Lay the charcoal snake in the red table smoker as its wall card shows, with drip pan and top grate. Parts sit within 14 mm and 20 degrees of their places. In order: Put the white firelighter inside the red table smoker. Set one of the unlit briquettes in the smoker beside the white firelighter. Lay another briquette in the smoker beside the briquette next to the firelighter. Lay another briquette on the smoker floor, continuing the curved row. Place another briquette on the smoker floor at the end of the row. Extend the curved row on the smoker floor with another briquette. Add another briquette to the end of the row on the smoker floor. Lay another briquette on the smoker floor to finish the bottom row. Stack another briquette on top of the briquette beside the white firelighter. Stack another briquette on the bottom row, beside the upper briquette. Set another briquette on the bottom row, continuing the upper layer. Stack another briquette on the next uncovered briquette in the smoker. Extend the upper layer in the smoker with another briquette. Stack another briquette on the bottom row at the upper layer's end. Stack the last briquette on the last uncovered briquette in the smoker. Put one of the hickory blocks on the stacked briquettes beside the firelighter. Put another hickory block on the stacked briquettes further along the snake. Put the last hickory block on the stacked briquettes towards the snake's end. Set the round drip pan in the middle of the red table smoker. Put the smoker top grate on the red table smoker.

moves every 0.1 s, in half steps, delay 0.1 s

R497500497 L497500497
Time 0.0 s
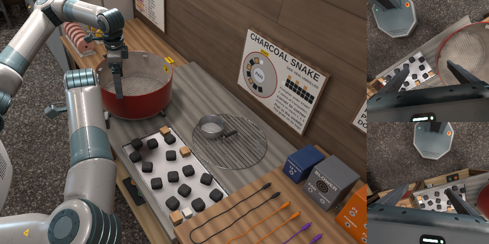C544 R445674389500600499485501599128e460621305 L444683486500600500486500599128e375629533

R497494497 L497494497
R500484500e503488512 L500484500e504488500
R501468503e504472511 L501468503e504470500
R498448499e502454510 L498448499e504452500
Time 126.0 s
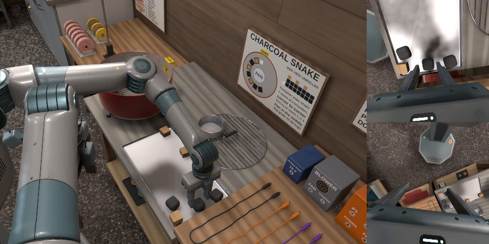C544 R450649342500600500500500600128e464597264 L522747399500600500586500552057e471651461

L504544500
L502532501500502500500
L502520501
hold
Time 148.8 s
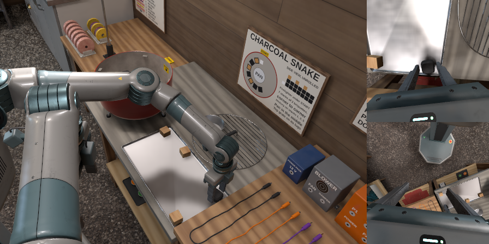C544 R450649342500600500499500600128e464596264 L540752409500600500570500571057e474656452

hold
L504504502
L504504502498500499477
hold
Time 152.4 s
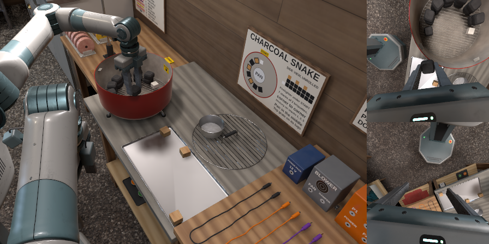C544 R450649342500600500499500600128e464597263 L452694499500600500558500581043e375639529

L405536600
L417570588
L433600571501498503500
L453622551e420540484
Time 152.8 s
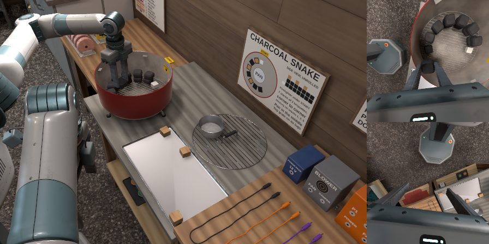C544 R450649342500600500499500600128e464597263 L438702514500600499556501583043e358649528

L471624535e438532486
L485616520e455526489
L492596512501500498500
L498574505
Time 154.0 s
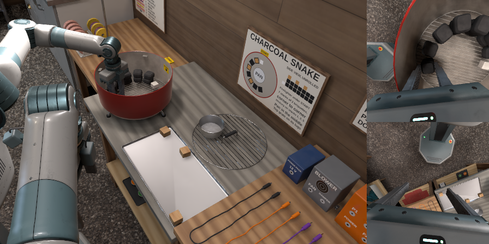C544 R450649342500600500499500600128e464597263 L433727519500600500556500583043e352652527

L505504504
hold
hold
hold
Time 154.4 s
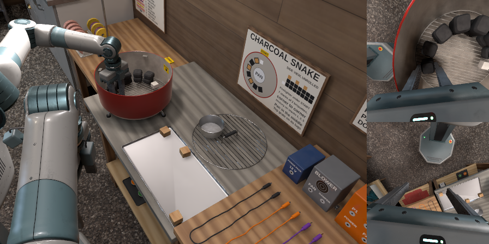C544 R450649342500600500499500600128e464597263 L433727519500600500556500583043e352652527

hold
L501504503500500500511
hold
hold
L504506502
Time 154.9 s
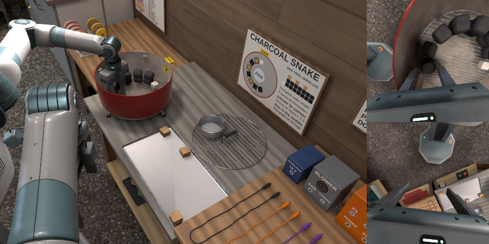C544 R450649342500600500499500600128e464597263 L433727519500600500556500583054e352652527

L504496502
L504476500
L518448495
L534420487e512496503
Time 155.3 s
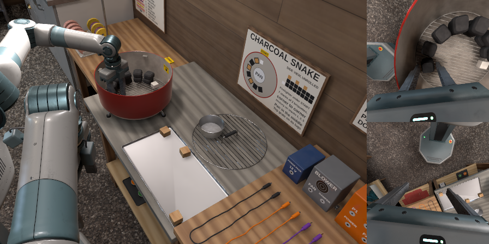C544 R450649342500600500499500600128e464597263 L434723519500600500556500583054e352651527

L559404480e544484509
L580400472501502503500e573472513
L598408467502506505500
L607418460503510508500
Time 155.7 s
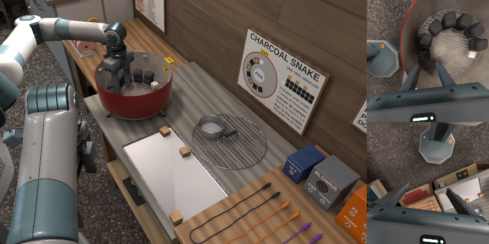C544 R450649342500600500499500600128e464598263 L445706515500600501557500582054e365646529

L616430455505514509500
L620444451506516511500
L623466445509516510497
L625492440509516510500
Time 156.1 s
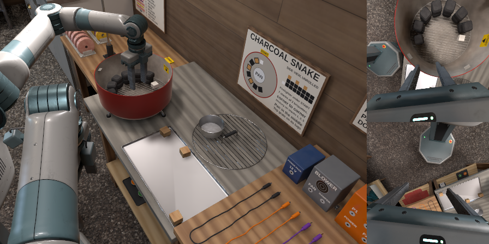C544 R450649342500600500499500600128e464597263 L464696506494600504563501577051e389634528

L616526440509516509500e634448463
L601564444508516508500
L581596455508518508500
L558622467509518509500
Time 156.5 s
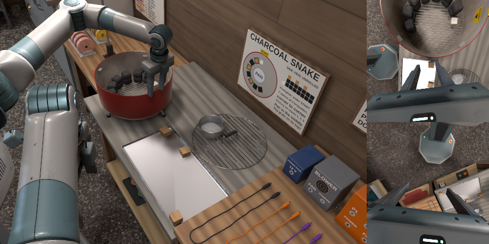C544 R450649342500600500499500600128e464597263 L481702497489599510570501571051e412628521

L540638478509518509500
L527646488510516507500e563530471
L518648495508516506500e553530473
L512646499508516506500
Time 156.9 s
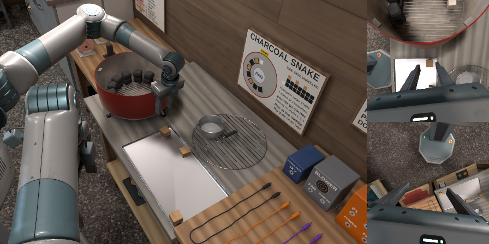C544 R450649342500600500499500600128e464597263 L486722493485598516576501565051e423632516

L508630501507514505500
L504606502505510502500
L503574503504506502500
L501542503
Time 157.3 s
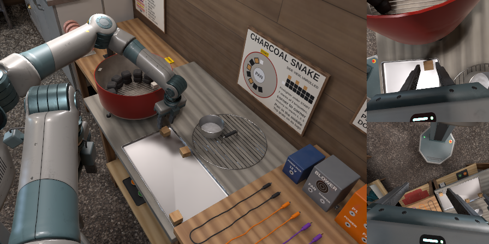C544 R450649342500600500499500600128e464597263 L487743493483596522581501559051e433640511

hold
hold
hold
L505522504
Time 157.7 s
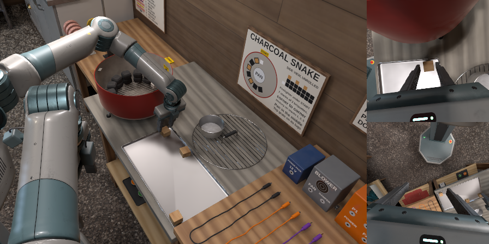C544 R450649342500600500499500600128e464597263 L487745493484596522581500559051e433641510

L505538504
L505544504500500500500
L504536502
L504524502
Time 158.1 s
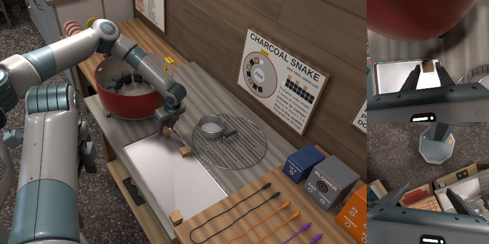C544 R450649342500600500499500600128e464597263 L487750493484596522581500559051e434643510

hold
hold
hold
L502506501500500500477
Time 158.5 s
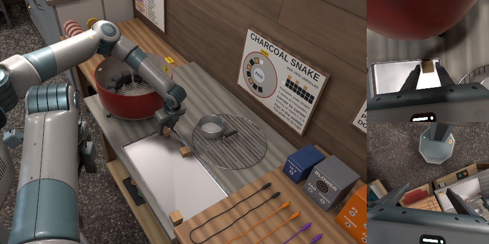C544 R450649342500600500499500600128e464597263 L487751493484596522581500559051e434644509

hold
hold
hold
L503494503
L503476503e490470509
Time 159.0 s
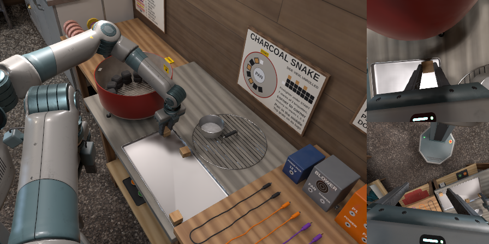C544 R450649342500600500499500600128e464597263 L487751493484596522581500559037e434644509

L503446503
L503418503
L502394505
L500378509499498502500
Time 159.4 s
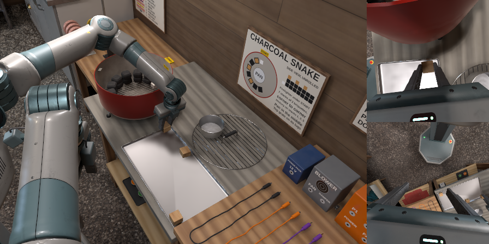C544 R450649342500600500499500600128e464597263 L487741494484596522581499559037e433640511

L499370513499494502500e462440521
L500368515499488502500e461442520
L497368521499484502500e462442516
L495368526501482503500
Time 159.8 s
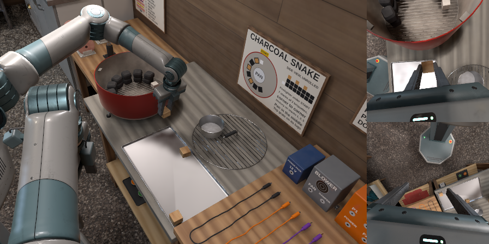C544 R450649342500600500499500600128e464597263 L487719495484596521579500562037e427632514

L495374537501480503500
L491380551501478503500
L489398569499478502500
L484426589500478500500
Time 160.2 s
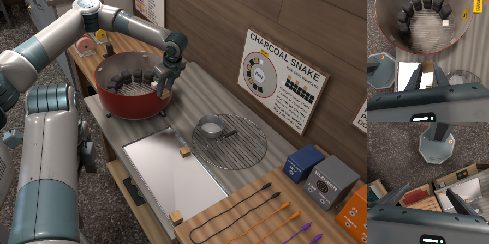C544 R450649342500600500499500600128e464597263 L485696503481596519570500571037e420624517

L482468606500480500500e454490521
L479510616502480501500
L477542621501480503500
L476558623502478501500
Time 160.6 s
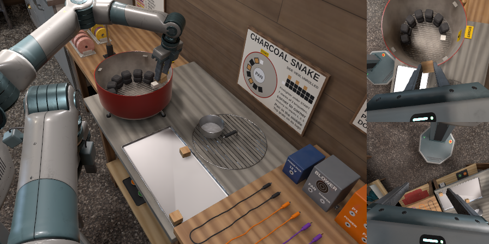C544 R450649342500600500499500600128e464597263 L482692518479596516562500578037e416624519

L473562624500478500500
L469562624501480498500
L465560624502482501500
L460556625502486501500e459516514
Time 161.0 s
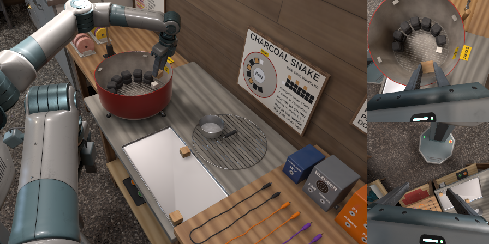C544 R450649342500600500499500600128e464597263 L477701538477596513552501585037e412629521

L455554620502490501500e459512514
L449550615
L450550603
L457552586
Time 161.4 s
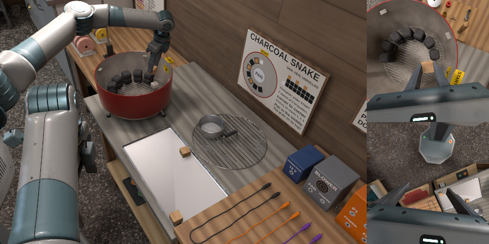C544 R450649342500600500499500600128e464597263 L468710559476596512547501588037e409633523

L470552563
L484550541
L495540522
hold
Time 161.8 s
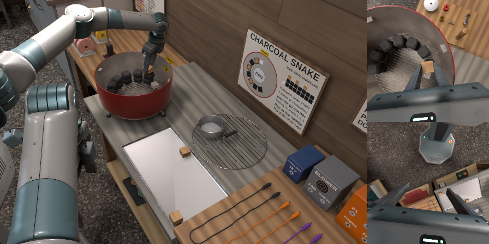C544 R450649342500600500499500600128e464597263 L463717567476596513547500588037e409636523

hold
L502506505
hold
hold
